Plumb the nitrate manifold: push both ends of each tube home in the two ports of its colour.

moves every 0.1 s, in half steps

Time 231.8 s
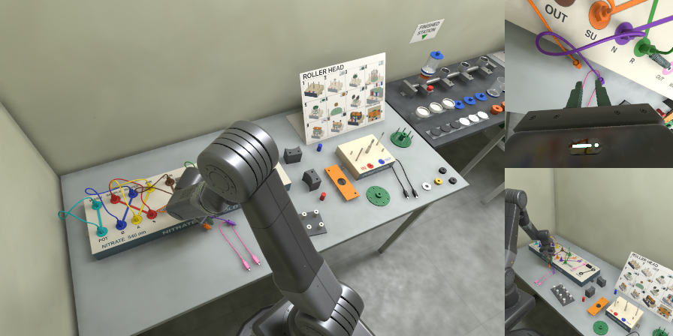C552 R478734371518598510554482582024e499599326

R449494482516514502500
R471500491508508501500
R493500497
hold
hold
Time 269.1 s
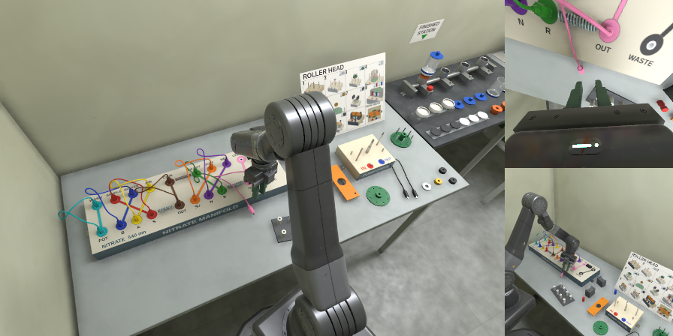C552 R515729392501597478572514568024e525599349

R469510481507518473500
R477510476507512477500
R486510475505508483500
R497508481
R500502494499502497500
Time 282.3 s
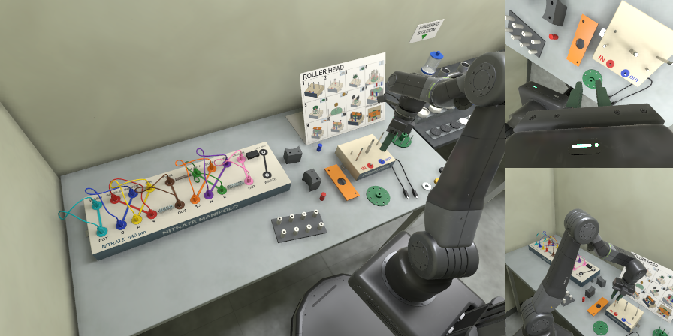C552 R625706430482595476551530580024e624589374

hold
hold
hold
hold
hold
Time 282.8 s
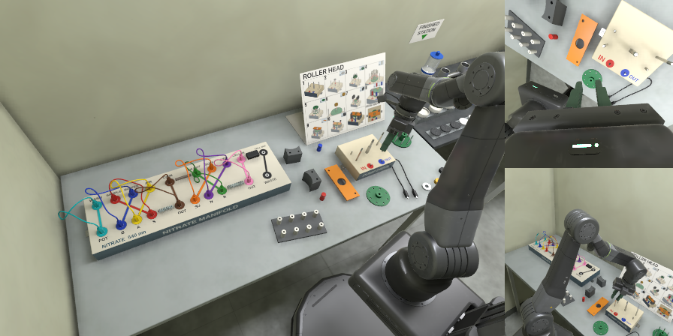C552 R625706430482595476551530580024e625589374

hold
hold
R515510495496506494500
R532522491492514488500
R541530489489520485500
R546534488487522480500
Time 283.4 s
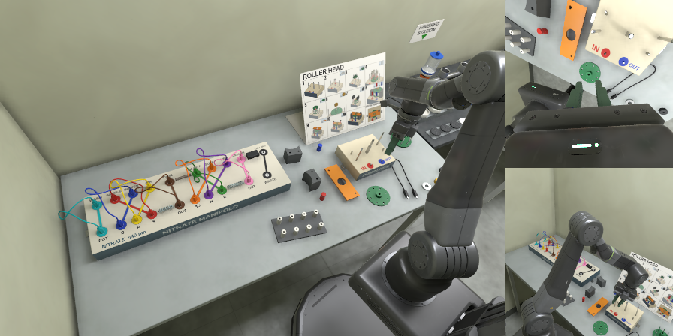C552 R631710429486595472560530574024e626591378

R548536487485524479500
R548536487485524479500
R548534487485524479500
R546534488486524477500
R548536489486524477500
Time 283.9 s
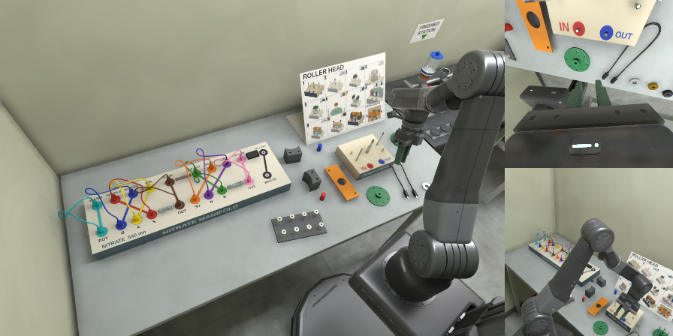C552 R645721426499591458583524551024e629598389

R548536487487524480500
R548534487487524480500
R548534487485524479500
R546536486485524479500
R546534488485524479500
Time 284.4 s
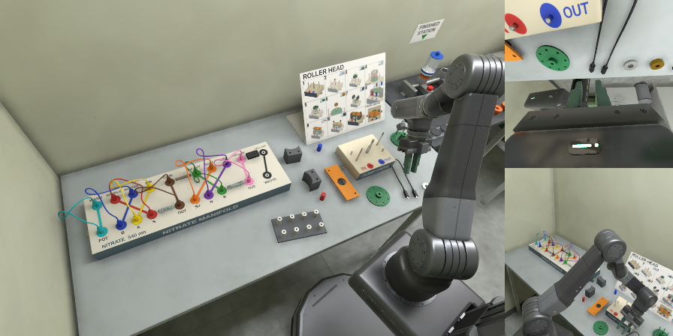C552 R659731423504583445595513527024e635608401

R546534488487524480500
R546532488487522480500
R539528490490518483500
R527520492492512488500
R515510495496506494500
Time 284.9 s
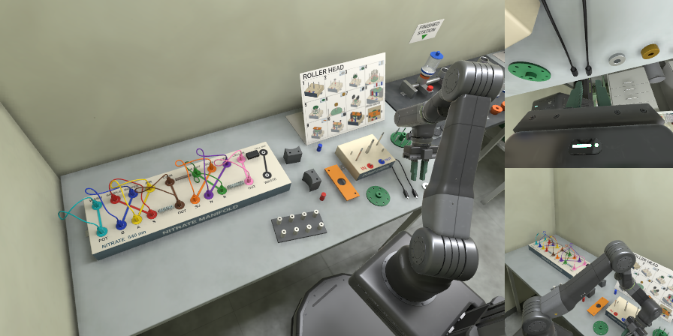C552 R668738421506577436599501510024e641618409

hold
hold
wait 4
R499514480
R502532464
R502542462
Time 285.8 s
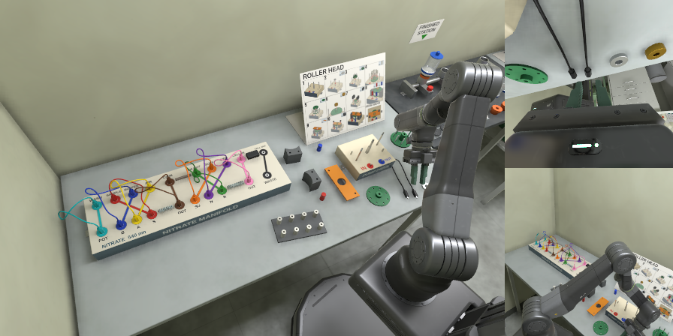C552 R669742417506576436600500509024e642620410

R500542472
R500534485
R500524494
R499512497
hold
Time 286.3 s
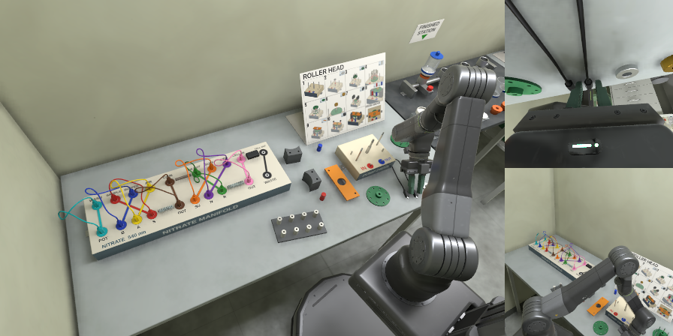C552 R669750413506576435600500509024e643624414

R499500497
R501500498500500500476
R501498498
hold
hold
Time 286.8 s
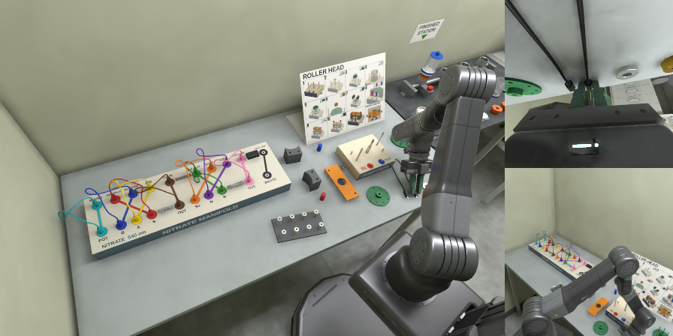C552 R669751413506576435600500509015e643624414

hold
hold
R497468497501496503500
R493434495504494506500
R487410495508490512500
R483398493508484516500
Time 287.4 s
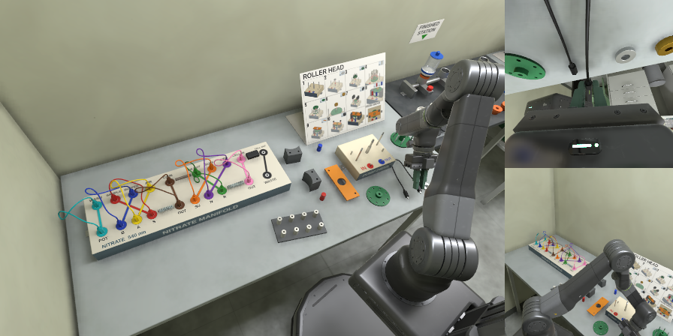C552 R668739413505579438599504514014e641614406

R481394493510482519500
R480394490511480522500
R478394491513480522500
R478394491513480522500
R478394491513478522500
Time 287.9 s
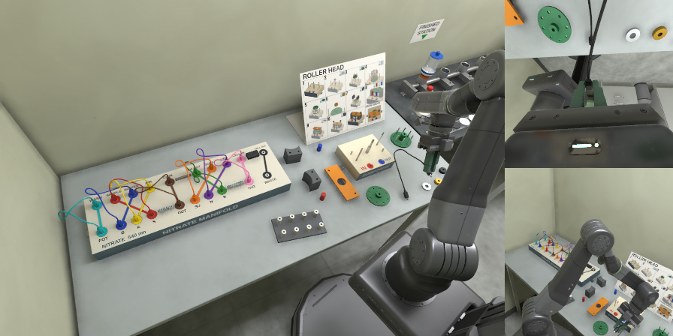C552 R662710411500586449592520534014e637594381

R478396491512478524500
R475396492510480523500
R473396493511480522500
R461400491513478522500
R444408490512478524500
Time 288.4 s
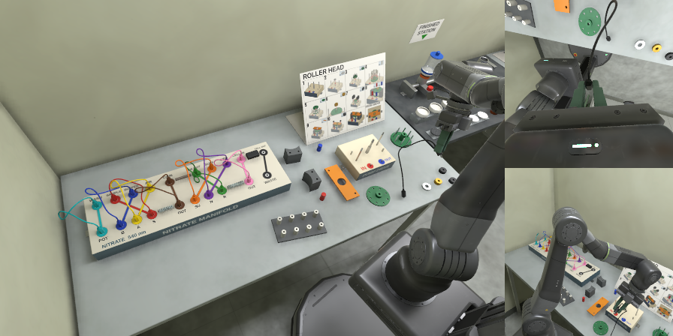C552 R656684410492590458578532553014e633583358

R425426493512478524500
R409446496512480524500
R398466496512480524500
R393482498512478524500
R390494499512478524500
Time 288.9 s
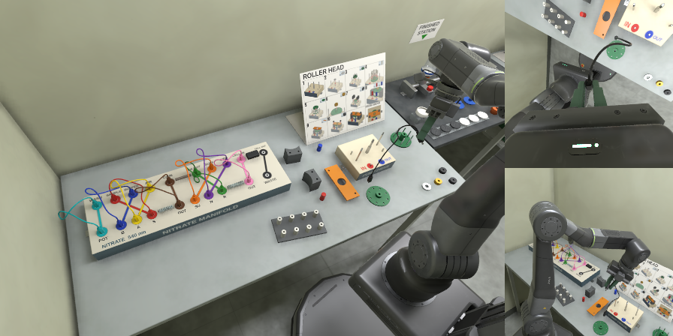C552 R633668409480592466557540572014e628580344

R389500498514480525500
R389502498514480525500
R389502498514480525500
R389502498514480525500
R390500499512480524500
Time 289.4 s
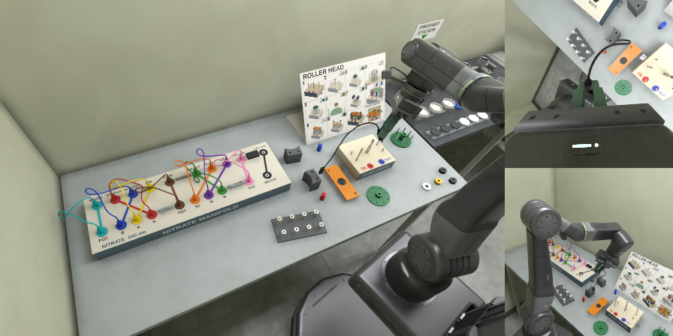C552 R600668409465589472529539587014e625579340

R390500499512480524500
R390502494514480523500
R392502484514480523500
R394502474512478524500
R397502462512478524500
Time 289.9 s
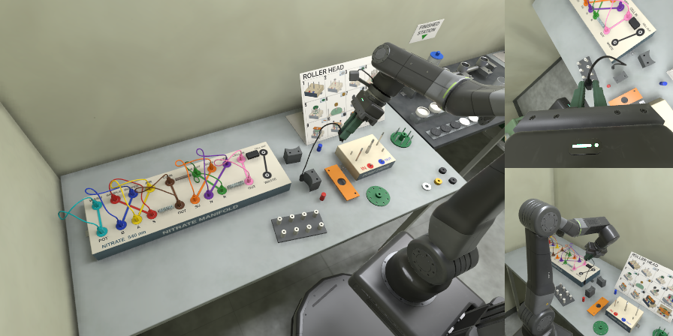C552 R570668406452584474502531595014e622579340

R403502452514480525500
R410500440514480525500
R416500429512480524500
R421502423512480524500
R426508422512478524500
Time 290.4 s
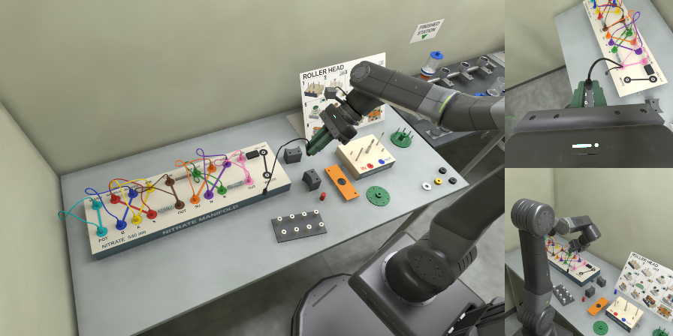C552 R545668390439575473477517596014e622579334

R429520426513480522500
R433538436511482522500
R452568463510484519500
R475592498507488514500
R491600533503492508500
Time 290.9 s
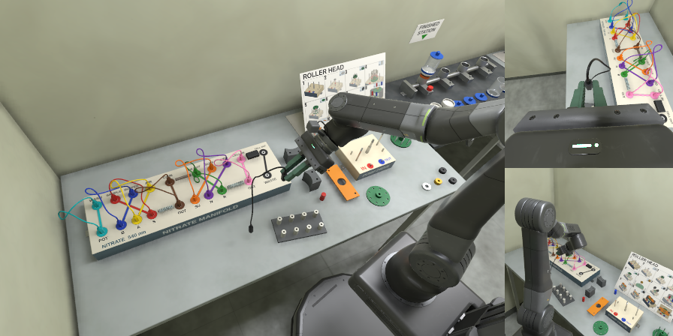C552 R531679377432566469461502592014e614580340

R497594555
R498582568502500501500
R497574576
R493566586
R490562589
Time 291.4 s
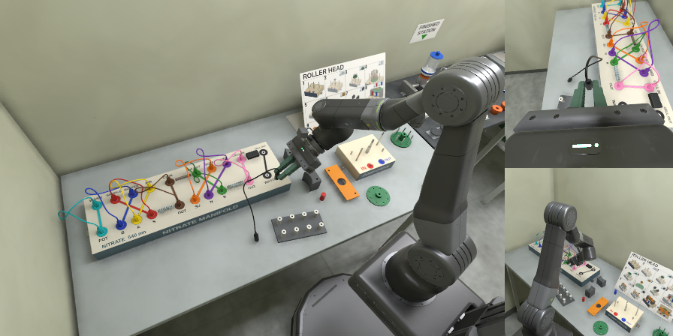C552 R529704397431565468458500591014e598590366

R489562586
R489564582
R490572572
R491578559
R491572539
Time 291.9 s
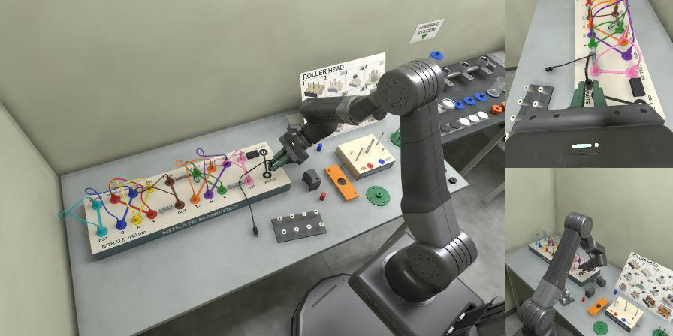C552 R526723418431565468458500591014e589607388

R494558521
R497532507
hold
hold
hold
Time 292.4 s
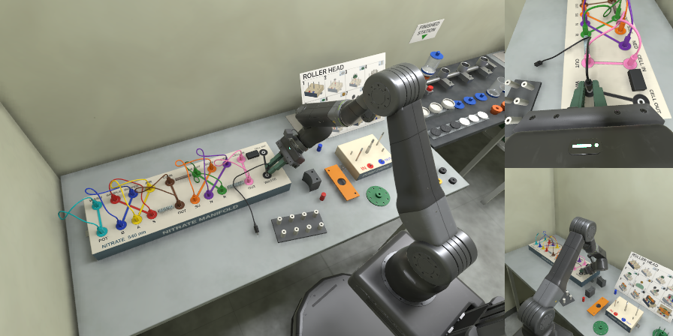C552 R525731421431565469459500591014e586613393

hold
hold
hold
hold
hold
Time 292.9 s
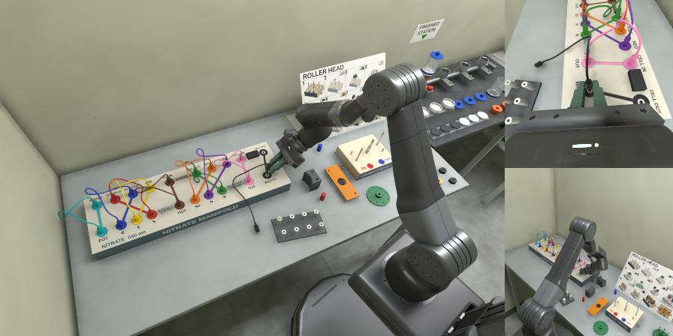C552 R525731421431565469459500591014e586613393

R503500499
hold
R502498501
hold
R501498498
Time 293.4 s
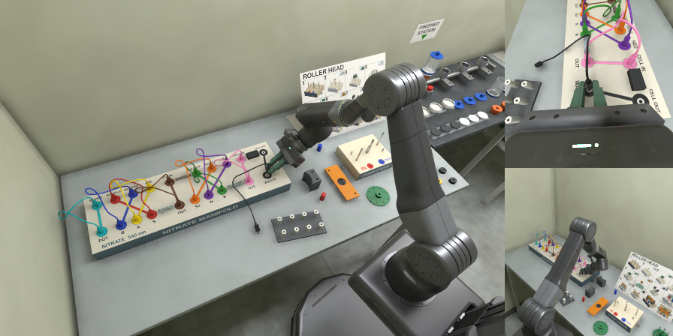C552 R525731421431565469459500591014e586613393

hold
hold
hold
hold
hold
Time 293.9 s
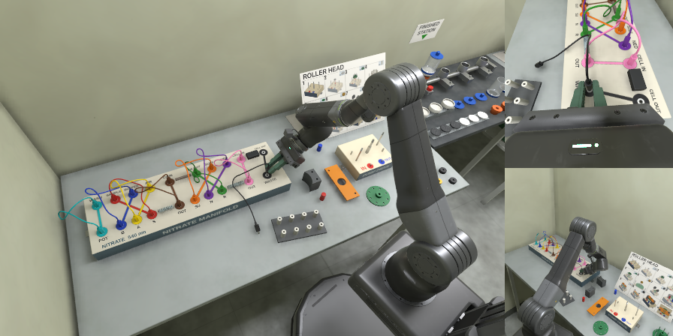C552 R525731421431565469459500591014e586613393

hold
hold
hold
R501506498
R501512498
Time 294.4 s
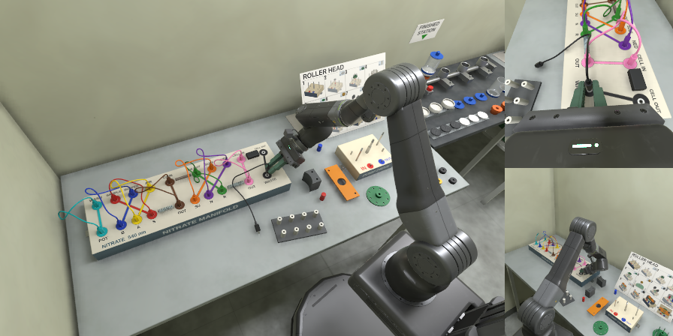C552 R525732421431565469459500591014e586613394

R500518500
R500522500
R501524498
R501530498
R501536498
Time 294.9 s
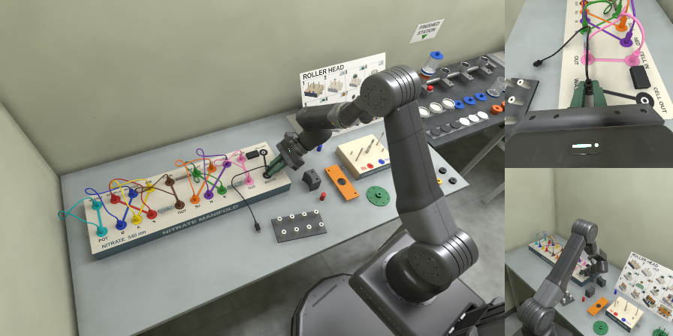C552 R525735421429563468458499591014e585616396

R500542500
hold
R501532498
R501514498
R501498498
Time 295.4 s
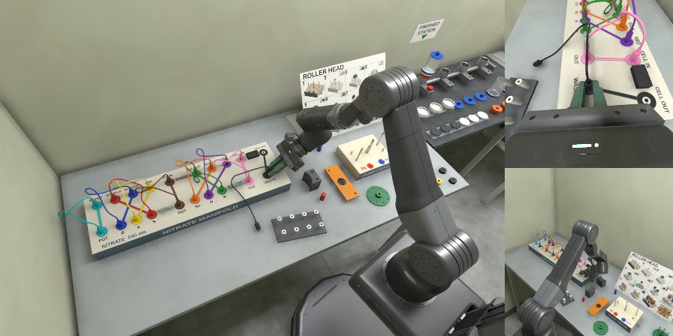C552 R525736421429563468458499591014e585617397

R501494498
hold
hold
hold
hold
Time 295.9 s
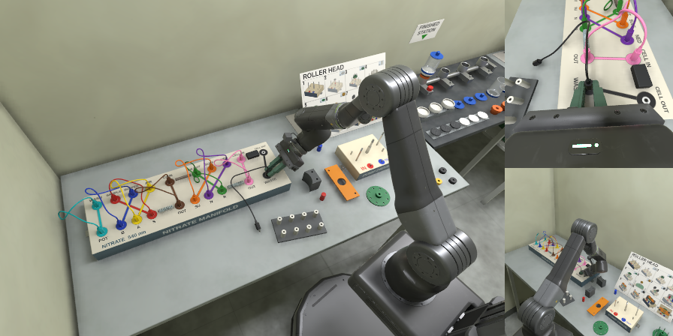C552 R525736421431565469459500591014e585616395

hold
hold
R502496501
R502498501499500502510
hold
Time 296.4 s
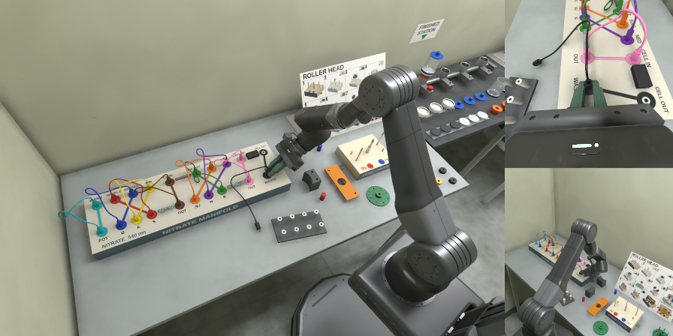C552 R525736421431565469458500591014e585616396

hold
hold
hold
R501500498
R503498497
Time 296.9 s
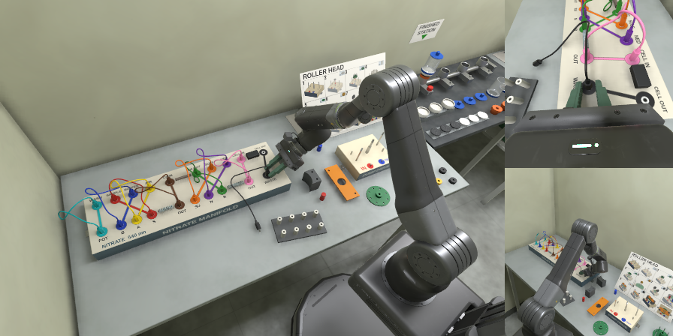C552 R525736422431565469459500591024e585616396

R520478504499502497500
R535456510498504495500
R532448502496512488500
R519454490494522478500
R503458482493526475500
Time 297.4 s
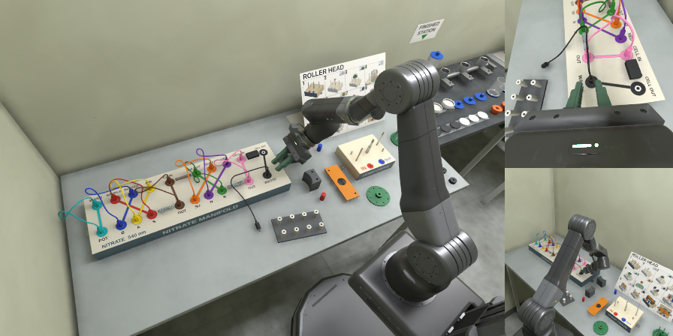C552 R531726422434570473468507594024e590607388

R496462479493524475500
R493468474493524475500
R490472470493526475500
R487476467493526475500
R486482464491524475500
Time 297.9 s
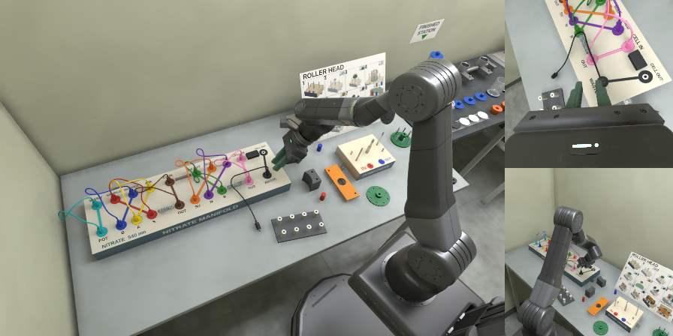C552 R529718415447583481494518598024e589597373

R488488461491524475500
R486494460493526475500
R486498460493526475500
R486502460491526475500
R487506462490526477500
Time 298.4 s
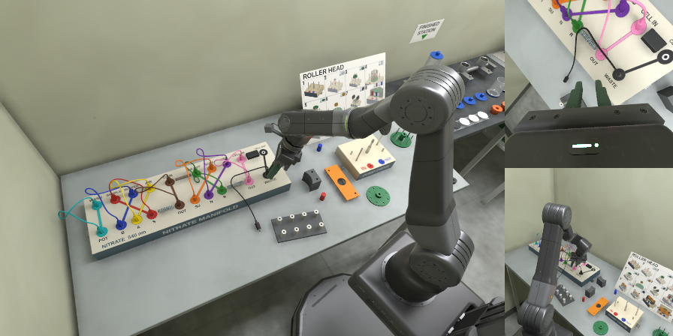C552 R525716404464592485523525594024e585594362

R487508462492526477500
R488510461493526475500
R488512461491526475500
R489516463491526475500
R488518465493524475500
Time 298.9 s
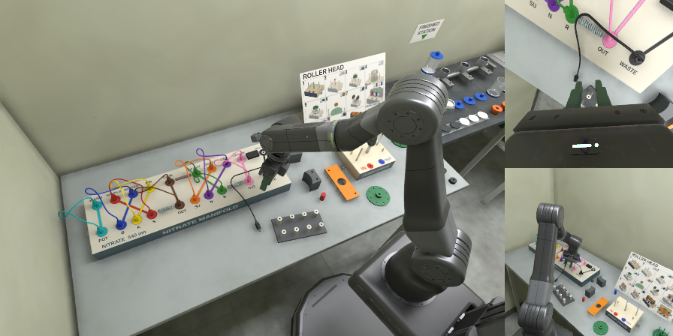C552 R521719395480597484548524584024e577596358

R490520466493524475500
R489522468492526477500
R491524468490526477500
R492526471490526477500
R492528473493524475500
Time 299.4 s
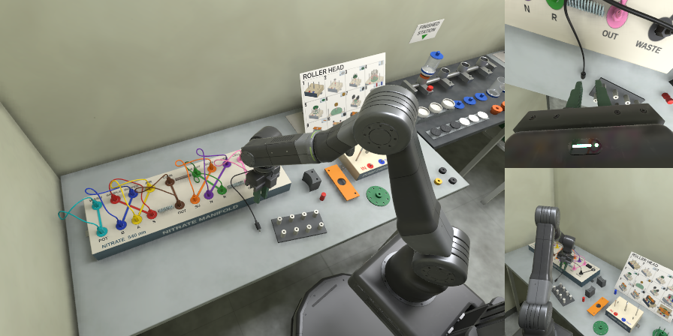C552 R517727386500597477573515566024e567603357

R493530474493524475500
R493530475492524477500
R494530478492524477500
R496528483492520482500
R497522486494514487500
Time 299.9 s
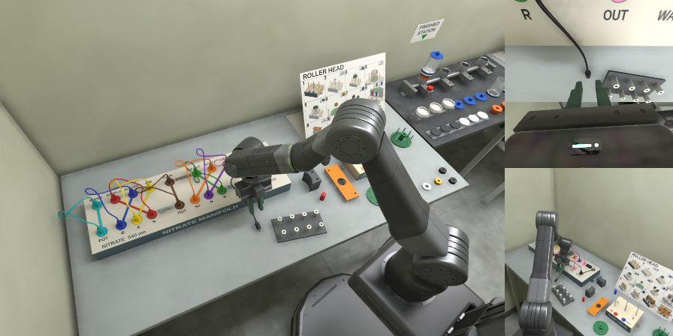C552 R515735380515594468588502548024e556613358

R499512491
hold
hold
hold
hold
R503498499500502500500
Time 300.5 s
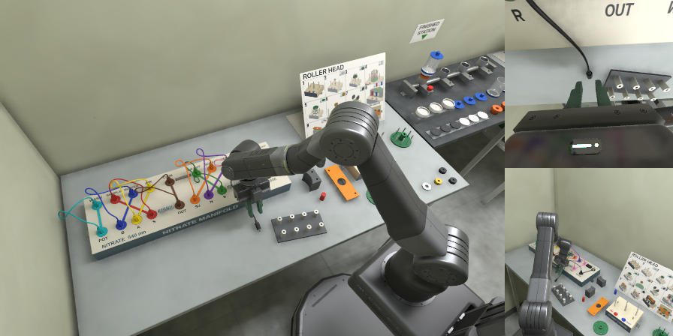C552 R514737379517593467589500546024e555614359

hold
R504498501500500500500
hold
hold
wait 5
R507520492
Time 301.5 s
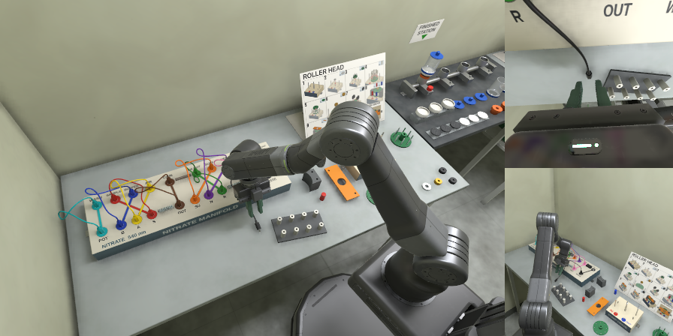C552 R515737379517593467589500545024e555614359

R512542486
R514550482
R512546481502502501500
R510536485
R506522491
